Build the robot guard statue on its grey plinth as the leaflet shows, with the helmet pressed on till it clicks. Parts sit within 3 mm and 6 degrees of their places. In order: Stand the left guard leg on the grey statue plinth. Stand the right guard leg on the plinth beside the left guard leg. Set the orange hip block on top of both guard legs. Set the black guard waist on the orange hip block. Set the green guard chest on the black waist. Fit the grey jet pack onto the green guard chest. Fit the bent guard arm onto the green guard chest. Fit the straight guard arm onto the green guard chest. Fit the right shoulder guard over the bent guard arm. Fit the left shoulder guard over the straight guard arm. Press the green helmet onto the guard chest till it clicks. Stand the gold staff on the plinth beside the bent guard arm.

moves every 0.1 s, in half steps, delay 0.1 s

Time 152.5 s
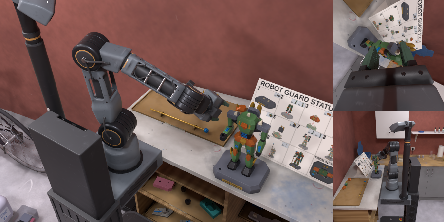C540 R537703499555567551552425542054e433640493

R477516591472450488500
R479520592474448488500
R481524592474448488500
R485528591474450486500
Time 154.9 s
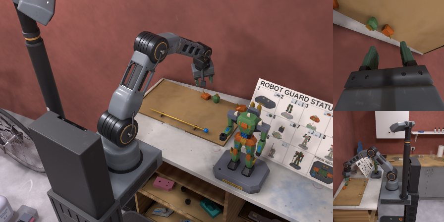C540 R534747598509598519403513479054e480661531

R508546532468454495500
R508544528468456497500
R512542523468460497500
R511538515472468498500
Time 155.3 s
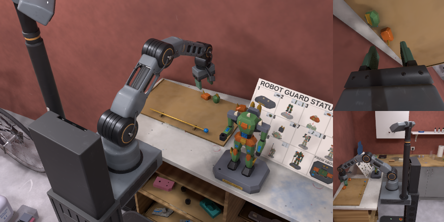C540 R536756605509600497416506446054e485675543

R510534510478478499500
R507526506485486501500
R504520503492492500500
R500510500
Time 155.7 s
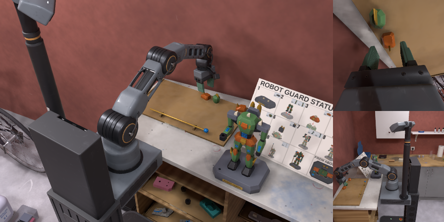C540 R537762606509599486423498436054e487685548

R500504500
hold
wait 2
R500506500
R500514500500500498500
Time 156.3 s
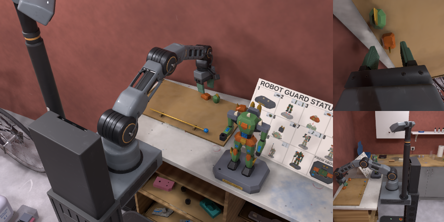C540 R537763606510599486423498436054e487686548

R500526498
R501534496500500498500
R503536496
R502534498
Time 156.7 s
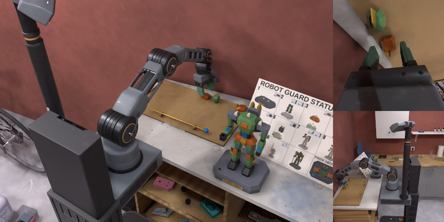C540 R538769606511598486424499436054e487688549

R500524498
R500514498
R500506500
hold
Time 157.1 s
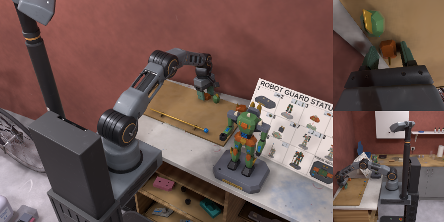C540 R538774605511598486423499436054e488690550

R500500500
R500500500500500500470
hold
hold
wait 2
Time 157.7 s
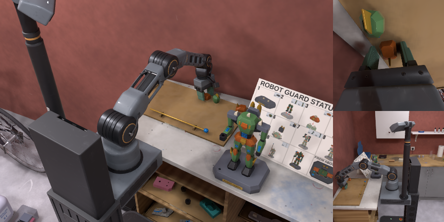C540 R538774605511598486423500436050e488690550

hold
hold
hold
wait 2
R500490500
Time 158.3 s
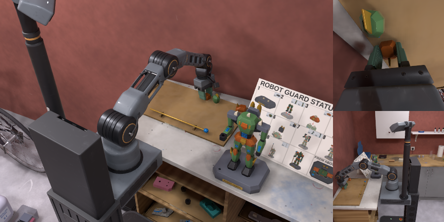C540 R538774605511598486423500436035e488690550

R500480500
R500464498500502500500
R500456498
R500458498
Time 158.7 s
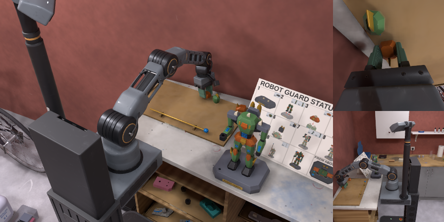C540 R538768605511598486423500436035e487686549

R497470493497500504500
R490476480496500511500
R483476464492500521500
R472474447489500532500
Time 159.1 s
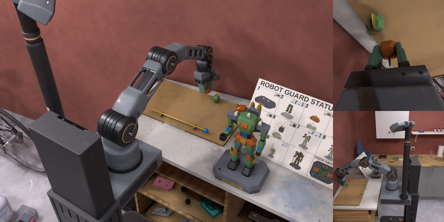C540 R536762602505599484423494436035e487682546

R460476435487500542500
R451478422486500550500
R445480413487500554500
R443482409490502557500
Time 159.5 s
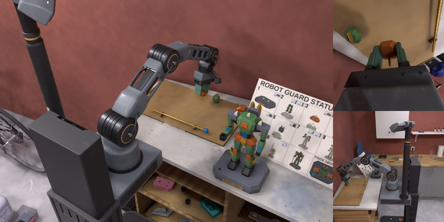C540 R527757587474593475430464438035e490676540

R445484409492504558500
R447482411495506556500
R448480416498508557500
R447478422500510557500
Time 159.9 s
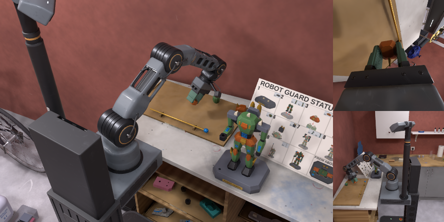C540 R515753568438574474449436442035e494672532

R448476428500512557500
R452476437503514554500
R456476444504514548500
R465478454504514540500
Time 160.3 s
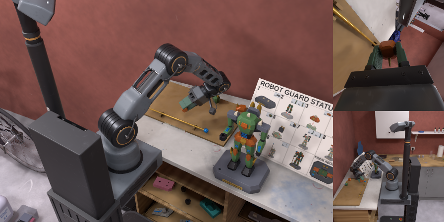C540 R504748553411543482473422444035e497670525

R473480464504512531500
R483484476502508521500
R489490483500504510500
R494496491499502504500
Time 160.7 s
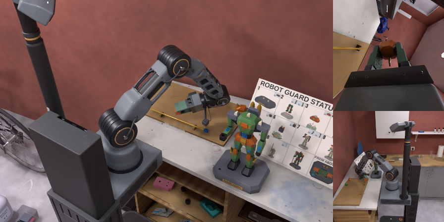C540 R499744546404525490485419443035e499669522

R498498498500500502500
hold
hold
R505494497500502500500
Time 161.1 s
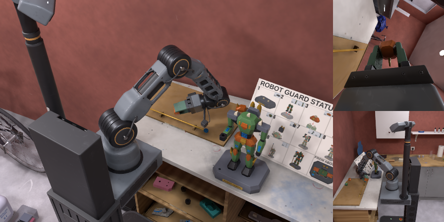C540 R499744546403524491486419443035e499669522

R510484492503504496500
R514470482509502486500
R517458475514500474500
R525440468518498463500
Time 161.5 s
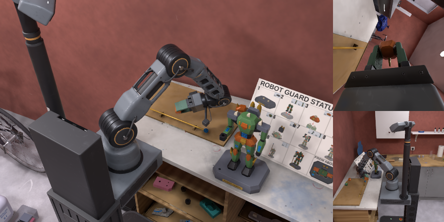C540 R501739543405531493479423440035e495663516

R534428464520496455500
R541424461520494451500
R545426458521494449500
R552430456517494448500
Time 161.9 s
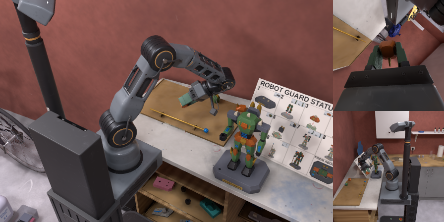C540 R508724535421562498457444429035e480649505

R557432451513492448500
R562438446509492449500
R566440440507492448500
R564444438504494450500
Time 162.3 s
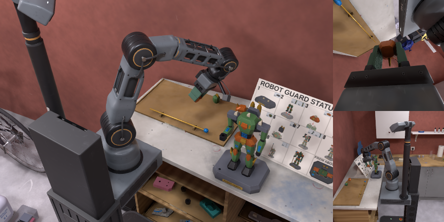C540 R521709523452587502444471423035e467642497

R565448434500494451500
R565450432495494454500
R568454428493494456500
R568466428490494459500
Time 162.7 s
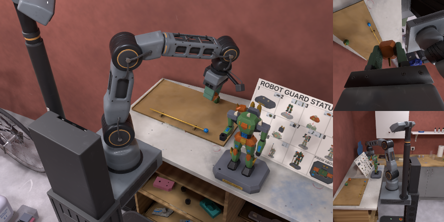C540 R535698508486599500441491420035e459640492

R565478432487494465500
R557492442488494471500
R544504456490494478500
R526512473495496487500
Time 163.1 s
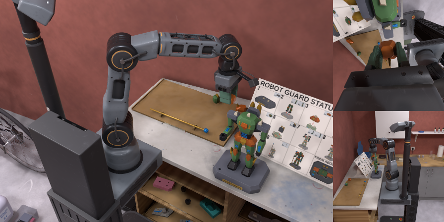C540 R547694494510599492443499418035e459640491

R513516488497498495500
hold
hold
hold
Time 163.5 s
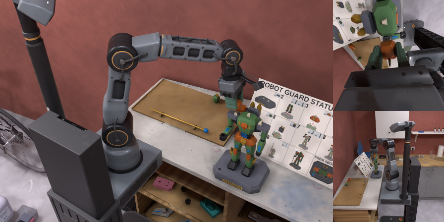C540 R550696492514598490444499417035e459640491

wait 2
R500502500
R500506500
R498510502500502498500
R498510502
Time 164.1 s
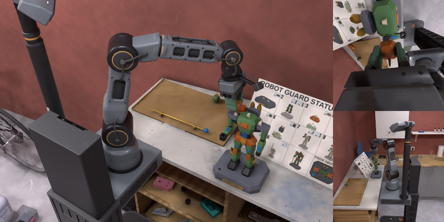C540 R550697492515598490444500417035e459640491

R498508502
R500508500
R500510500
R500510502
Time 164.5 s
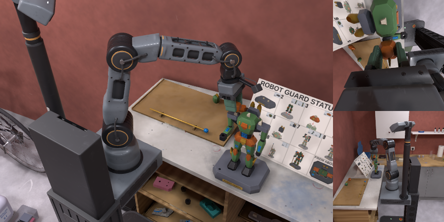C540 R549699492515598490443500417035e459640491

R500508502
R500508500
R500510500
R500510500
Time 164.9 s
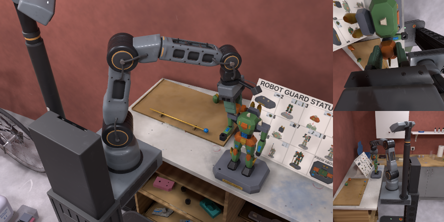C540 R549701492515598490443500418035e459640491

R500508500
R500508500
R500508500
R498508500
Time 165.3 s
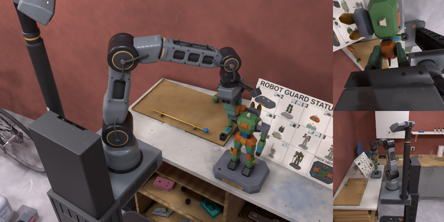C540 R550703492515598490443500418035e459640491

R498510498
R498510498
hold
R500502500
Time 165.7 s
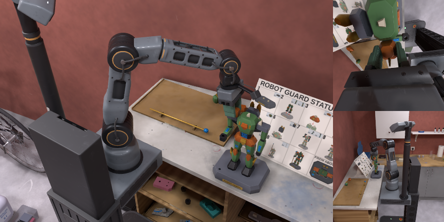C540 R549705492515598490444500417035e459640491

hold
hold
R500500500500502500517
hold
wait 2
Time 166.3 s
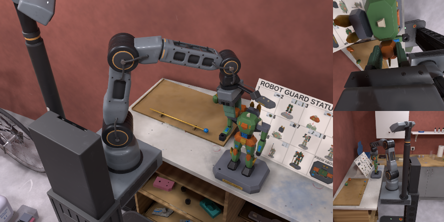C540 R549705492515598490443500418039e460640491

hold
hold
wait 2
R500492500
R500480502
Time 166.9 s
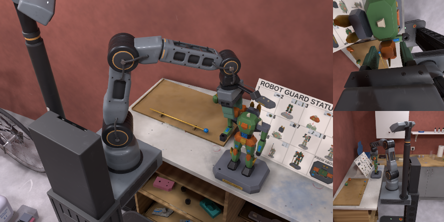C540 R549705492515598490443500418052e459640491

R498460502
R496448507
R499458533500496500500
R502482560500492500500
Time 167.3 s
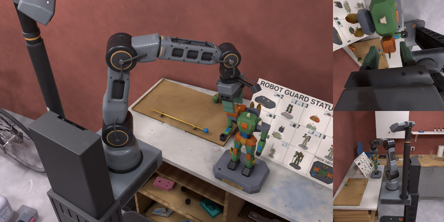C540 R549696494515598490443500418052e458640491

R503504572500490502500
R503518572500488502496
R507530577502488500500
R507540585502486500500
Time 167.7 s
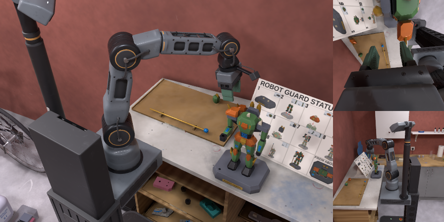C540 R550697509515598490450499413052e462641494

R508548589500486500500
R508552588500486500500
R508554588502488500500
R509554586502488500500
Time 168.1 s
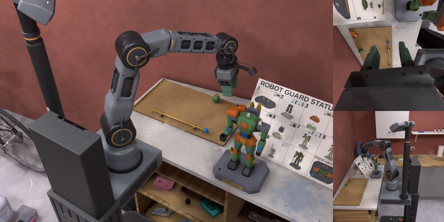C540 R552708528516598492459499409048e469644501

R509556584502488500500
R509558584502490500500
R512562582502492500500
R516562581502492500500
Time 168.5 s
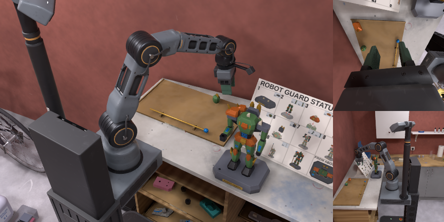C540 R554720547515599494466499406048e478649510

R519564577502494500500
R523566574500494500500
R530566570
R536566563
